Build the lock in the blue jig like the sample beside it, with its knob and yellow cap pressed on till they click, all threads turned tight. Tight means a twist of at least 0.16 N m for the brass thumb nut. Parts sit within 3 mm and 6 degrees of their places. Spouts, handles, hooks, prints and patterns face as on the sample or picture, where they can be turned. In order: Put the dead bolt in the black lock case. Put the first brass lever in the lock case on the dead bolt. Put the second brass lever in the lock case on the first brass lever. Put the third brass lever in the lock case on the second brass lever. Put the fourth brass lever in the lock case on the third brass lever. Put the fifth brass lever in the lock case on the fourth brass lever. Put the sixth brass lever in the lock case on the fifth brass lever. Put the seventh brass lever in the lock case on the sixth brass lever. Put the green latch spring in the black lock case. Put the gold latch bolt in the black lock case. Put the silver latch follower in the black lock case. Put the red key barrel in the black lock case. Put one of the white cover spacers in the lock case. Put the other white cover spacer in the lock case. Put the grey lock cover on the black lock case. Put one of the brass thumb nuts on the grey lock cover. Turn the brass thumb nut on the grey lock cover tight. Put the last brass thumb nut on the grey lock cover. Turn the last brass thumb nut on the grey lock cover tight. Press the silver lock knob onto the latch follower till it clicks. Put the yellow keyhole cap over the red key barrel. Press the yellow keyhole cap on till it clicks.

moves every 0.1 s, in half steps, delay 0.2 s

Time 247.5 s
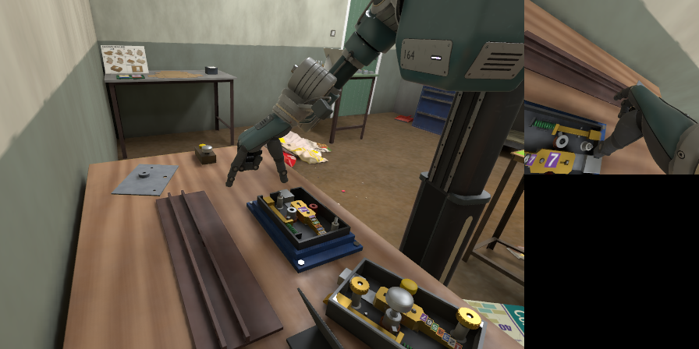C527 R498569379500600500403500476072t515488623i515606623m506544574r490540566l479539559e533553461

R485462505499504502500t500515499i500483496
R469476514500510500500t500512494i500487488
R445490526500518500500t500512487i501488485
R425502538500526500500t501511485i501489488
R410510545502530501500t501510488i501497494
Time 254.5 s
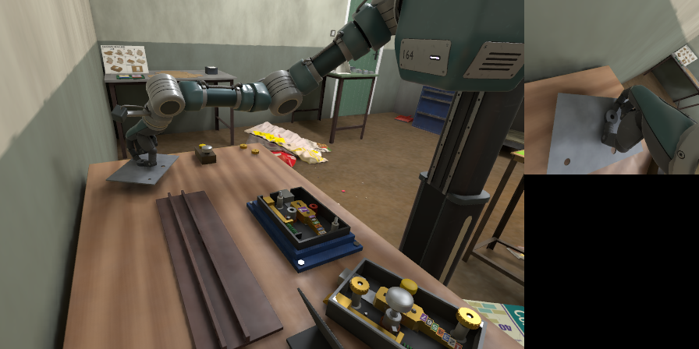C527 R422581417500600500418500557012t518528607i517565608m506545563r490541557l478541552e513538450

hold
hold
B497502500
B487506500
B474514500
R508492497500500500500 B460521500
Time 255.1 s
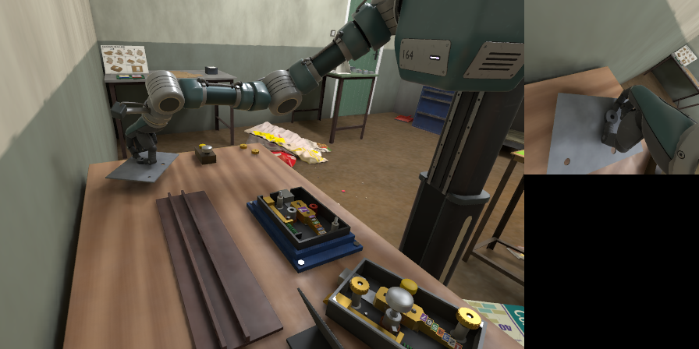C527 R422581417500600500418500557012t518528607i517565608m506545563r490542556l478542551e513538450

B450526499
B444528500
B443529500
B448527500
B456523499
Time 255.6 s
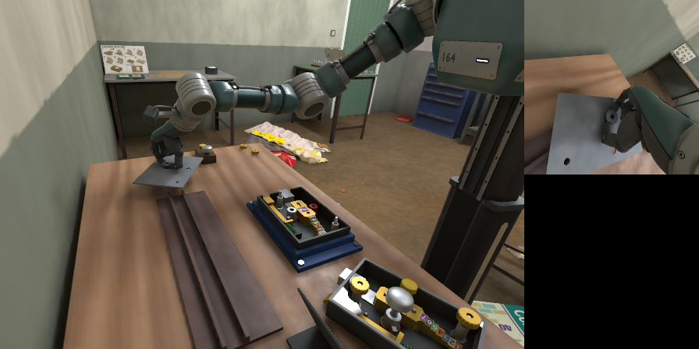C527 R443580410500600500418500557012t518528607i517565608m506545563r490542556l478542551e534538444

B468517500
B481510500
hold
hold
hold
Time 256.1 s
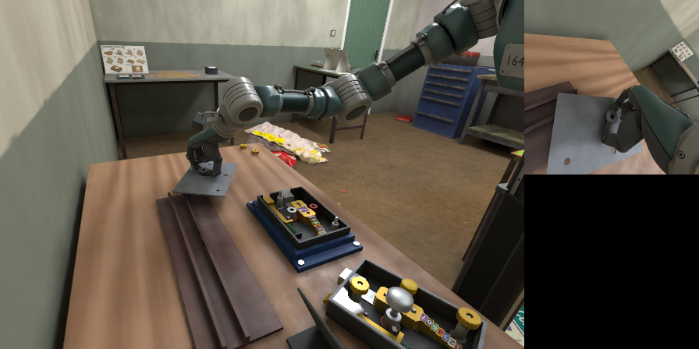C527 R465580404500600500418500557012t518528607i517565608m506545563r490542556l478542551e556537437

hold
Rt499511495i503487493r499501500
hold
hold
hold
